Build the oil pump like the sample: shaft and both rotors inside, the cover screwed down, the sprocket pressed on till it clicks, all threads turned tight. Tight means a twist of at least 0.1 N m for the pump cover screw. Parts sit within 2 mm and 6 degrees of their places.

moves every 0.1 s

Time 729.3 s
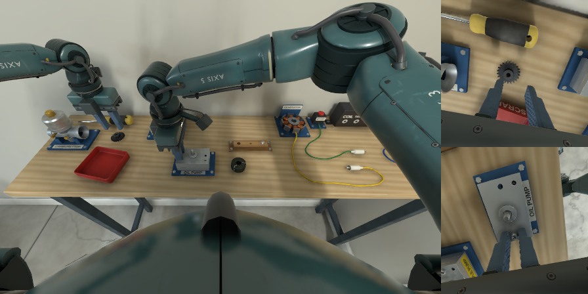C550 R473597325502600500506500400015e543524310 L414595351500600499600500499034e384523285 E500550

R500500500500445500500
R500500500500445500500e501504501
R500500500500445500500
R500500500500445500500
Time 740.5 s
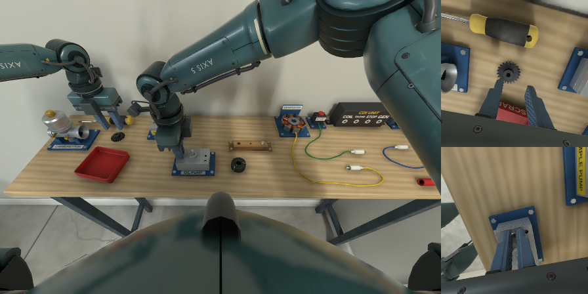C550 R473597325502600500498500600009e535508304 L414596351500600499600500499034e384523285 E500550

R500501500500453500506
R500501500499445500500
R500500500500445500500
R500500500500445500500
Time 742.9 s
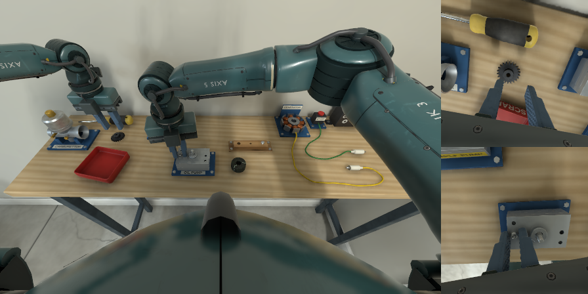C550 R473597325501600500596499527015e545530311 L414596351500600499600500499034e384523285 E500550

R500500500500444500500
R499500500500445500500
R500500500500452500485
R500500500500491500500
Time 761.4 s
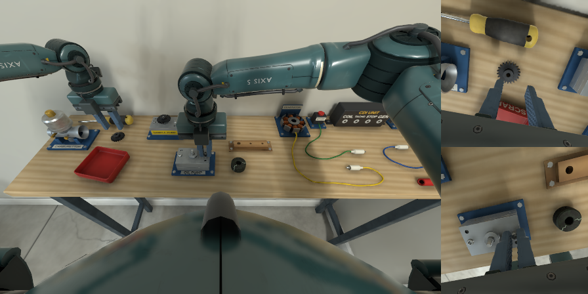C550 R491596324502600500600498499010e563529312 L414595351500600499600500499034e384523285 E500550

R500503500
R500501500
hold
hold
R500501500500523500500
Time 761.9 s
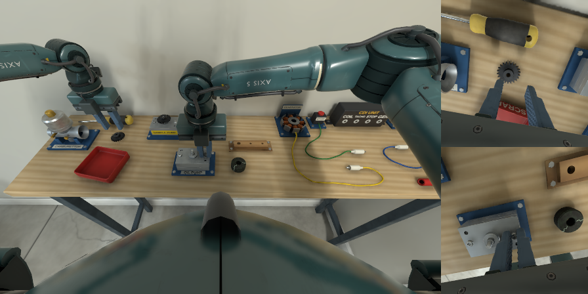C550 R491597324501600500600499499010e563529312 L414595351500600499600500499034e384523285 E500550

R500501500500546500500e498495500
R500501500500555500500
R500501500500555500500
R501501500500555500500
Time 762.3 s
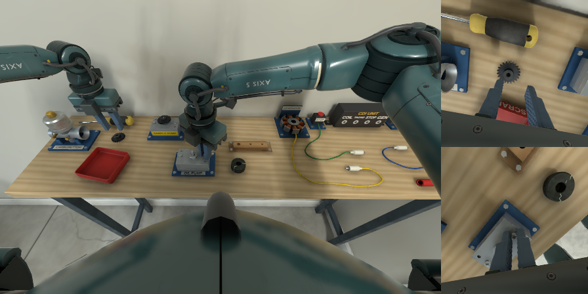C550 R491598324501600500572499431010e562528312 L414596351500600499600500499034e384524285 E500550

R501501500500555500500
R501501500500555500500e498493499
R501501500500555499500
R501501500500555499500
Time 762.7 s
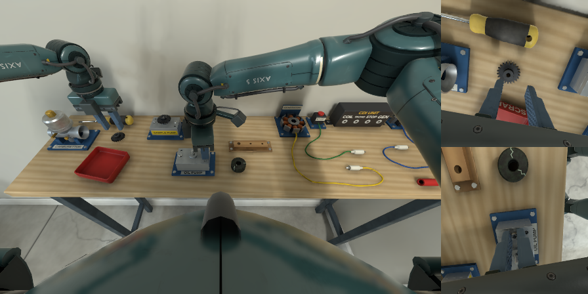C550 R491597324501600500498500400010e561525312 L414596351500600499600500499034e384523285 E500550

R501501499500556500500
R501501499500555500500
R501501499500555500500
R501501499499554499500
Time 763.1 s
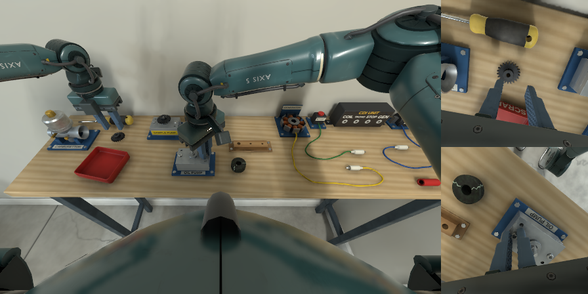C550 R491597325501600500425501434010e561524311 L414596351500600499600500499034e384523285 E500550

R501501499499555499500e495493499
R501501499500555500500
R501501499500555500500
R500501499500555500500
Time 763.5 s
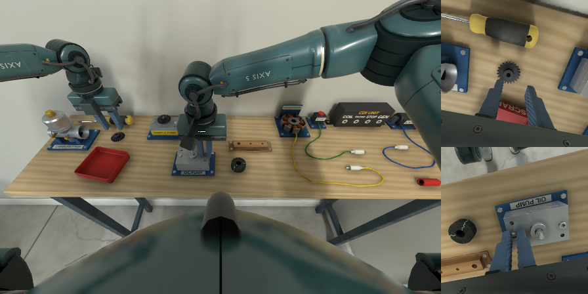C550 R491597325501600500400501500010e560521311 L414596351500600499600500499034e384523285 E500550

R500501499499555500500
R500501499499554500500
R500501499500555499500e495488497
R500501499500556499500
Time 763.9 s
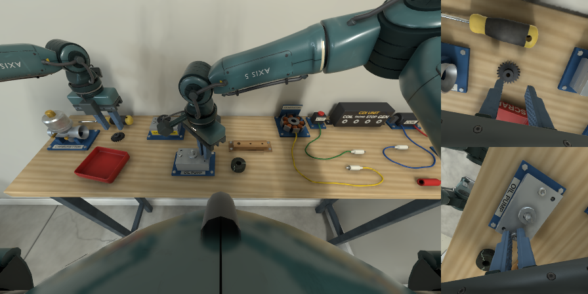C550 R491597325501600500441501581010e559517310 L414596351500600499600500499034e384523285 E500550

R500501499500551500500
R500501499500532500500
hold
hold
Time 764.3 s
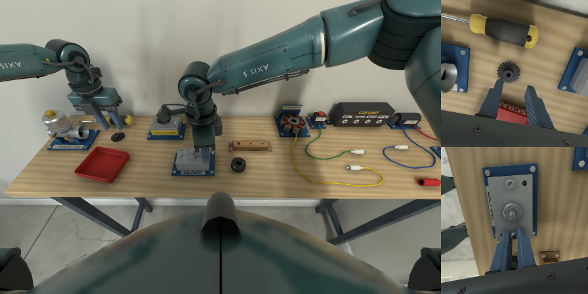C550 R491597324502600500486500599010e558514309 L414596351500600499600500499034e384523285 E500550

hold
R500501499499477500510
R500501499499454500505
R500501499500445500500
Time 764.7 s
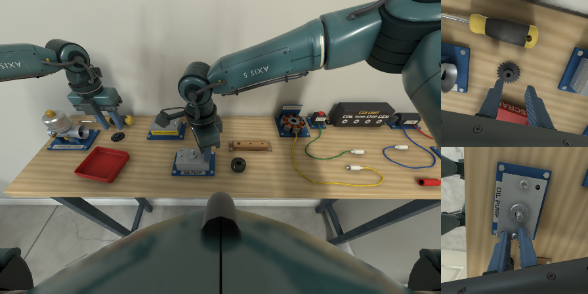C550 R491597324502600500464501593014e558516310 L414596351500600499600500499034e384523285 E500550

R500499501500445501500
R500500501500445500500
R500500501500445500500
R500500500500445500500
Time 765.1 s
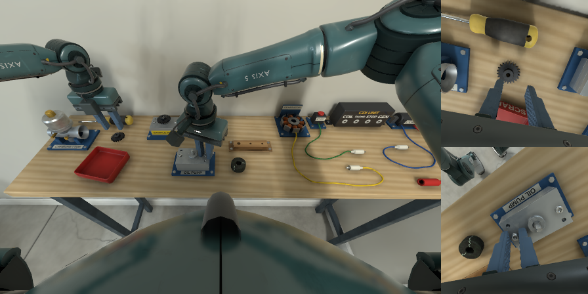C550 R491598324502600500404502526015e560520311 L414596351500600499600500499034e384523285 E500550

R500499500500446500500
R500500500500446500500
R500500500500445500500e500505501
R500500500500446500500
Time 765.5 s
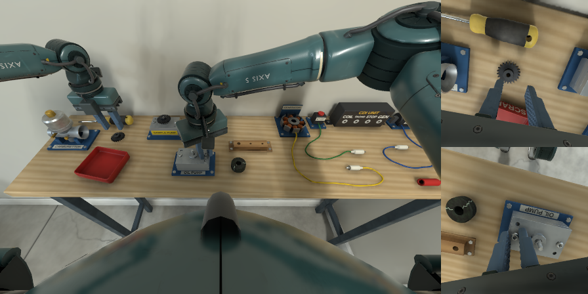C550 R491597324502600500415502448015e561523311 L414596351500600499600500499034e384523285 E500550

R500500500500446500500
R500500500500445500500
R500500500499445500500
R500500500499445500500
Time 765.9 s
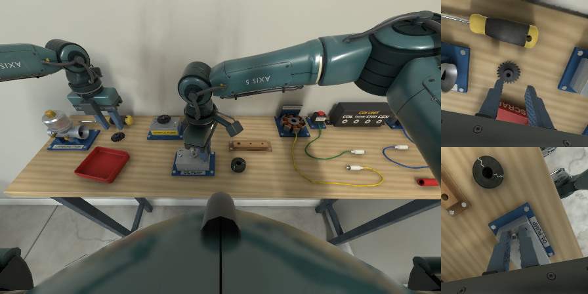C550 R491597324502600500470501404015e561526312 L414596351500600499600500499034e384523285 E500550

R500500500500446501500e502501500
R500500500500445501500
R500500500500446500500
R500500500500445500500
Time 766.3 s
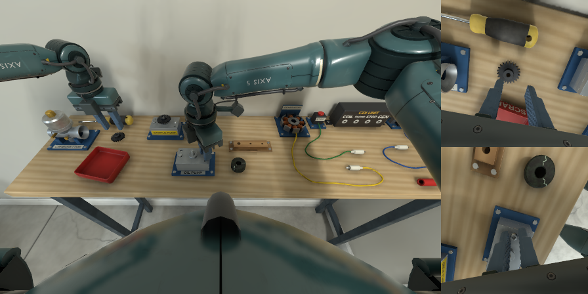C550 R491598324502600500558499418015e562527312 L414596351500600499600500499034e384523285 E500550

R499500500500445500500
R500500500500445500500
R500500500500444500500
R500500500500446500500
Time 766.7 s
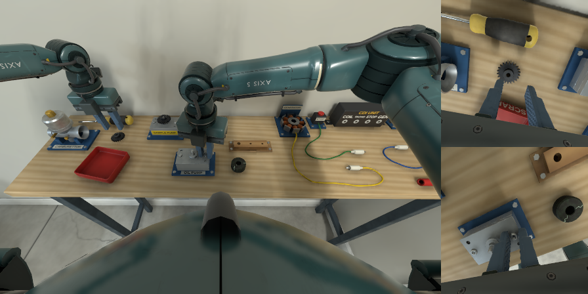C550 R491598324502600500599499487015e563530312 L414596351500600499600500499034e384523285 E500550

R500500500500445500500
R500500500500445500500e499499500
R500500500500445500500
R500500500500445500500
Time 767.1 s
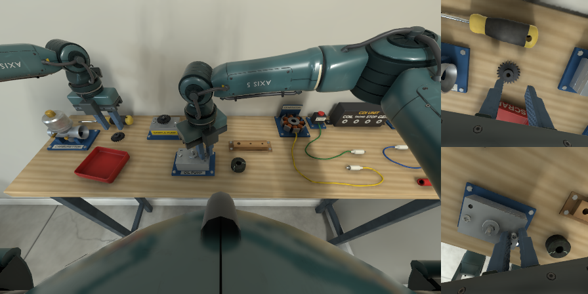C550 R491597324501600500583499556015e563530312 L414596351500600499600500499034e384523285 E500550

R500500500500453500485
R500500500500491500500
R500500500500532500500
R500500500500551500500
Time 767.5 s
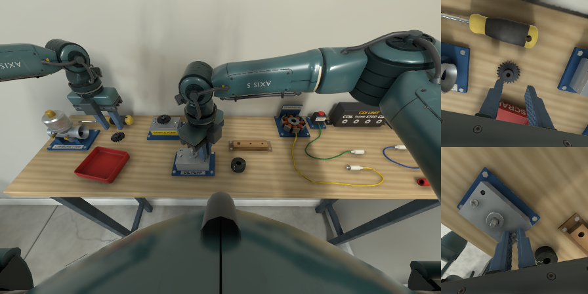C550 R491597324501600500566499575010e563531312 L414596351500600499600500499034e384523285 E500550

R500500500500555500500
R500500500500555500500
R500500500500555500500e498495500
R500500500500555500500
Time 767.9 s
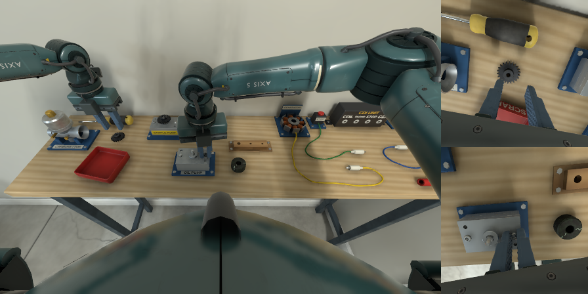C550 R491598324501600500600499503010e563530312 L414596351500600499600500499034e384523285 E500550

R500500500500556500500
R500500500500555500500
R500500500500555500500
R500500500500555500500e498493499
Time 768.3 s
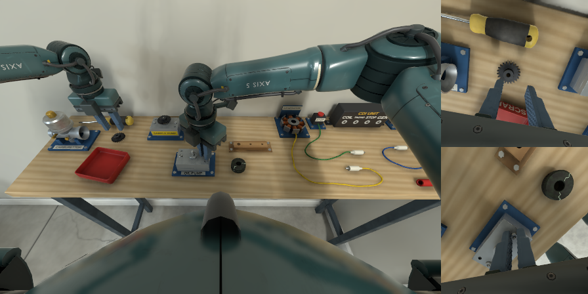C550 R491598324502600500570499428010e562529312 L414596351500600499600500499034e384524285 E500550

R501500500500556500500
R501500500500555500500
R501500500500555500500
R501500500500555500500
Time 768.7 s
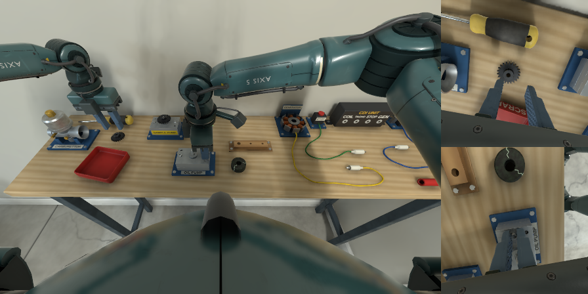C550 R491597324501600500494500400010e562526312 L414595351500600499600500499034e384523285 E500550

R501500499500555499500
R501500499500556499500
R501500499500554500500e498492499
R501500499500555500500
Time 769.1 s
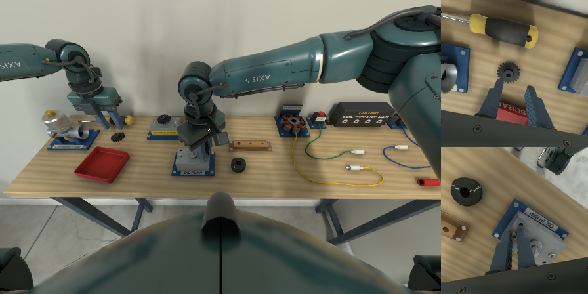C550 R491598324501600500422501437010e561524311 L414596351500600499600500499034e384523285 E500550

R501500499500555500500
R501500499499555500500
R500500499499555500500
R500500499500555500500
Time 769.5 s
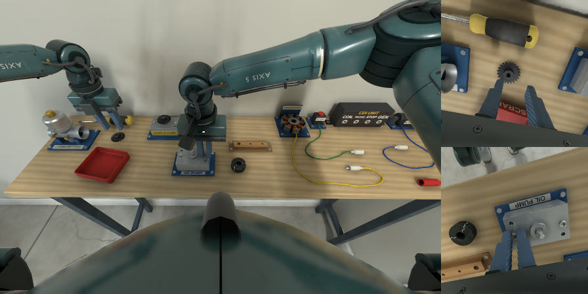C550 R491598324501600500401501514010e560521311 L414596351500600499600500499034e384523285 E500550

R500500499500555500500
R500500499499556500500e495491498
R500500499500556500500
R500500499500555499500
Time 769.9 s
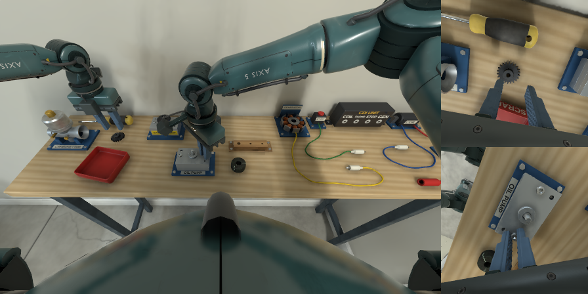C550 R491597324501600500444500583010e559517310 L414596351500600499600500499034e384523285 E500550

R500500499499551500500
R500500499500532500500
R500500499500512500500
hold
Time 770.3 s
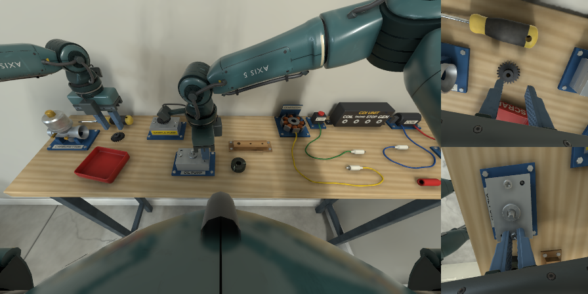C550 R491597324501600500490500600010e558515309 L414596351500600499600500499034e384523285 E500550

hold
R500500499499476500510
R500500499499453500505
R500500499500445500500
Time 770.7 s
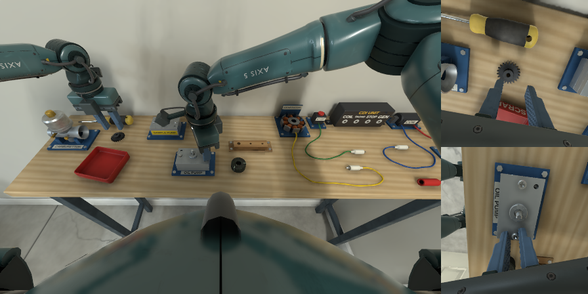C550 R491598324502600500458501591015e559517310 L414596351500600499600500499034e384523285 E500550

R500500501500445500500
R500500501500446500500
R500500500500445500500
R500500500500445500500
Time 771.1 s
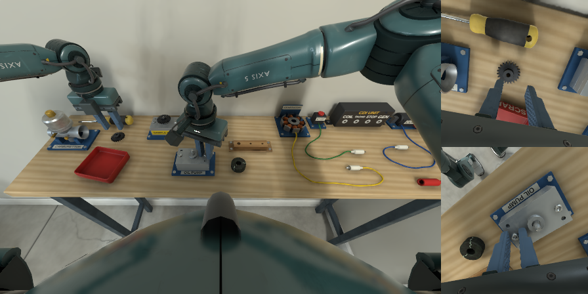C550 R491598324502600500408502540015e560521311 L414596351500600499600500499034e384523285 E500550

R500500500500446500500e501505501
R500500500500445500500
R500499500500444500500
R500500500499445500500
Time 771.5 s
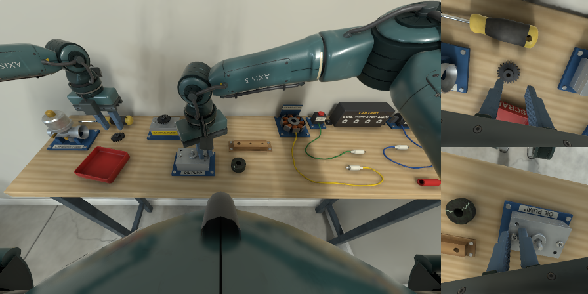C550 R491597324502600500413502450015e561523311 L414596351500600499600500499034e384523285 E500550

R500500500499445500500
R500500501500445501500
R500500501500445501500e502502500
R500500500500445500500
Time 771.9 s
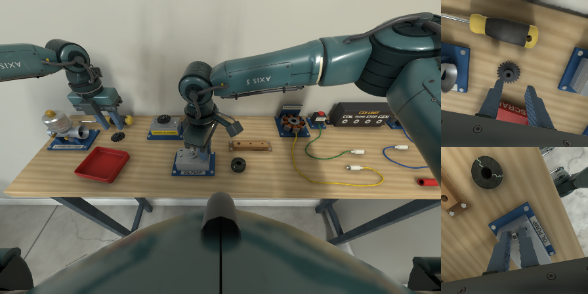C550 R491597324501600500479500402015e562526312 L414596351500600499600500499034e384523285 E500550

R500500500500446500500
R500500499500445500500
R500500500500444500500
R500500500500444500500
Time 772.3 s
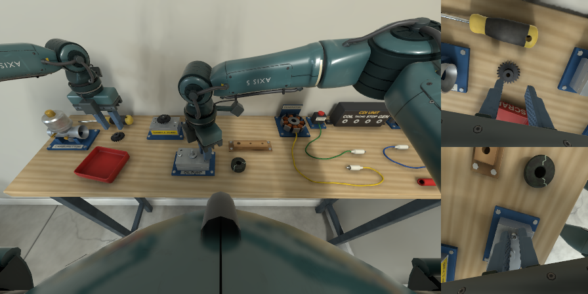C550 R491597324502600500557499418015e562528312 L414595351500600499600500499034e384523285 E500550

R500500500500445500500
R500500500500445500500
R500500500500444500500e501500500
R500500500500445500500
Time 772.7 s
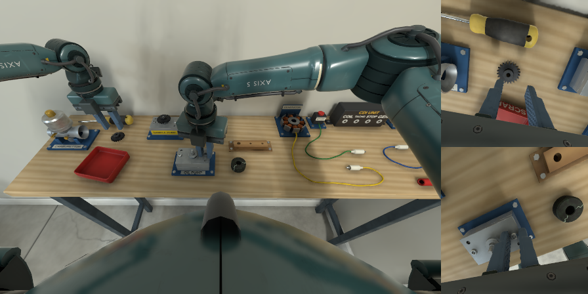C550 R491597324502600500597499477015e562529312 L414595351500600499600500499034e384523285 E500550

R500500500500446500500
R500500500500445500500
R500500500500445500500
R500500500500445500500
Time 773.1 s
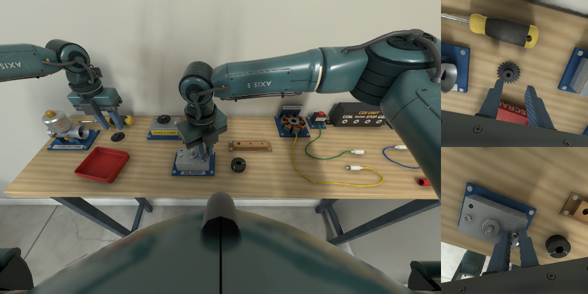C550 R491597324501600500577499564015e563531312 L414596351500600499600500499034e384523285 E500550

R500500500500452500486
R500500500500491500500
R500500500500533500500
R500500500500551500500e497495500
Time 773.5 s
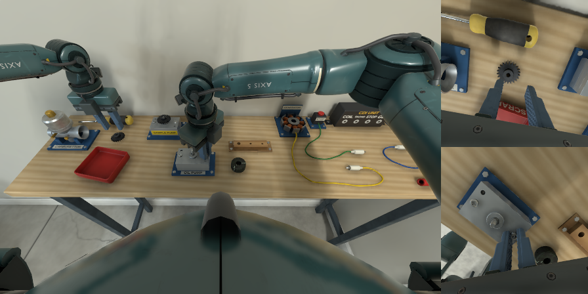C550 R491597324501600500566499575010e563532312 L414596351500600499600500499034e384523285 E500550

R500500500500554500500
R500500500500556500500
R500500500500556500500
R500500500500555500500
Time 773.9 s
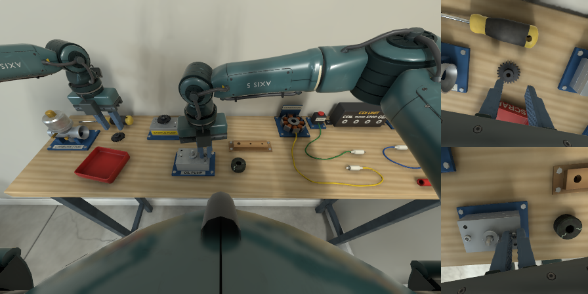C550 R491598324501600500599499513010e563530312 L414596351500600499600500499034e384523285 E500550

R500500500500555500500e497496500
R500500500500555500500
R500500500500555500500
R501500500500555500500
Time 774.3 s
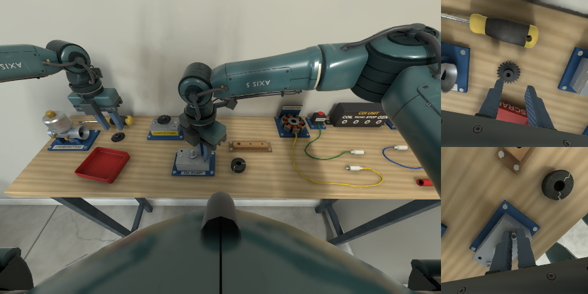C550 R491598324502600500577499436010e562529312 L414596351500600499600500499034e384524285 E500550

R501500500500555500500e499493499
R501500500500555500500
R501500500500555500500
R501500500500555500500
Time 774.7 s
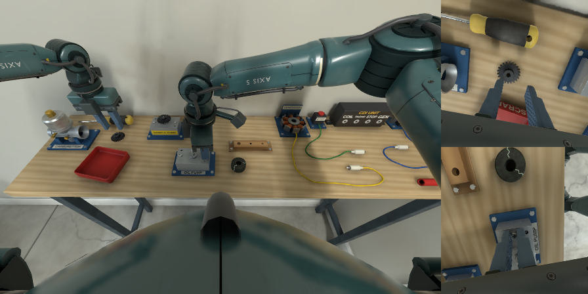C550 R491597324501600500505500400010e562526312 L414596351500600499600500499034e384523285 E500550

R501500499500556499500
R501500499500556499500
R501500499500556500500
R501500499500554500500e498493499
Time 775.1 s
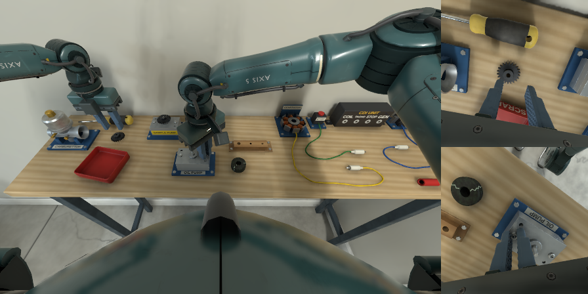C550 R491597324501600500423501437010e561524311 L414596351500600499600500499034e384523285 E500550

R501500499499555500500
R501500499499555500500
R501500499500555500500
R500500499500556499500e496490498
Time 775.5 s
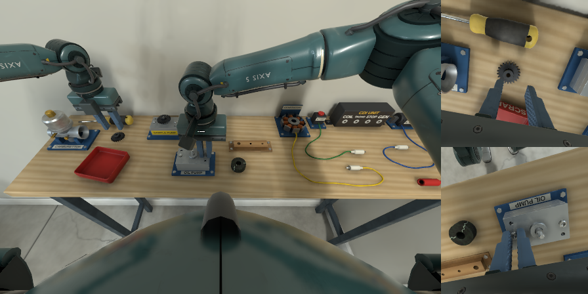C550 R491598325501600500401501514010e561522311 L414596351500600499600500499034e384523285 E500550

R500500499499555499500
R500500499500555500500
R500500499500555500500
R500500499500555500500
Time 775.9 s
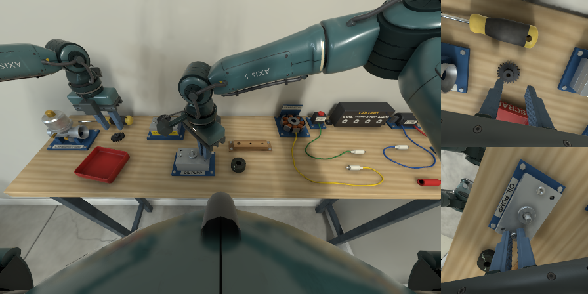C550 R491597324501600500443501582010e559518310 L414596351500600499600500499034e384523285 E500550

R500500499500552500500
R500500499500532500500
R500500499500511500500
hold
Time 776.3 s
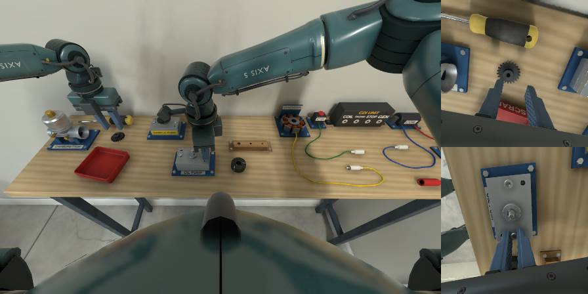C550 R491597324501600500489500599010e558516310 L414596351500600499600500499034e384523285 E500550

hold
R500500499500477500510
R500500499499454500505
R500500499499445500500
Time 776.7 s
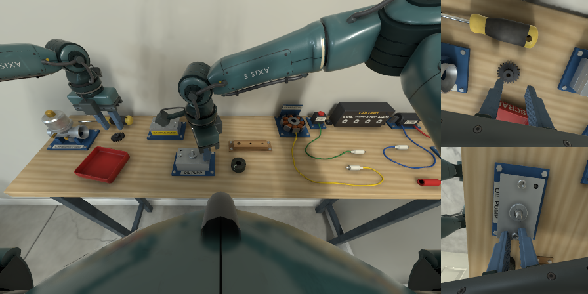C550 R491597324501600500458501591015e559517310 L414596351500600499600500499034e384523285 E500550

R500500501500444500500
R500500501500444500500
R500500500500445500500e502505501
R500500501500445501500
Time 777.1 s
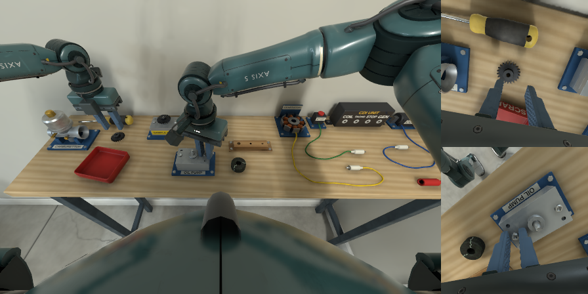C550 R491597324502600500405502530015e560521311 L414596351500600499600500499034e384523285 E500550

R500500500500445501500
R500500500500446500500
R500500500500445500500
R500500500500445500500
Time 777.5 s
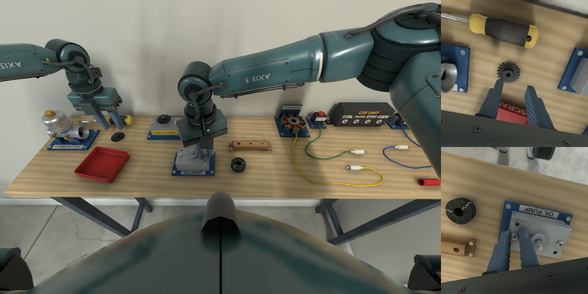C550 R491597324502600500409501459015e561524312 L414596351500600499600500499034e384523285 E500550

R500500500500445500500
R500500500500444500500e502501500
R500500500500445500500
R500500500500446500500
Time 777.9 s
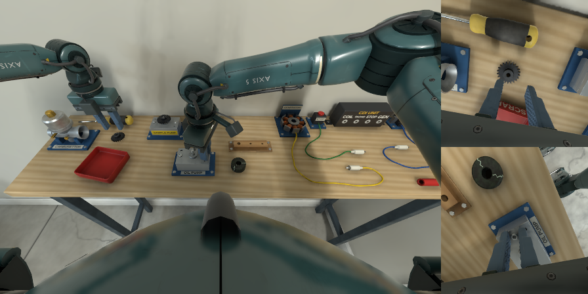C550 R491598324502600500479501402015e561526312 L414596351500600499600500499034e384523285 E500550

R500500500500445500500
R500500500500444500500
R500500500499445500500
R500500500499445500500
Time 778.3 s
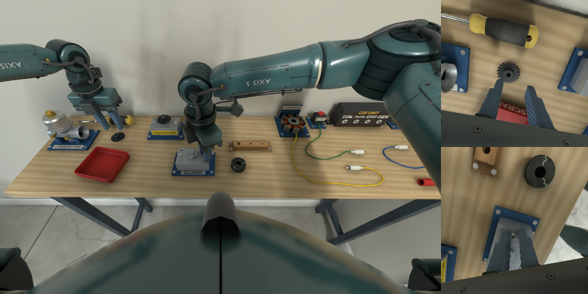C550 R491598324502600500558499418015e562528312 L414596351500600499600500499034e384523285 E500550

R500500500500445500500
R500500500500444501500
R500500500500444500500
R500500500500446500500e500501500
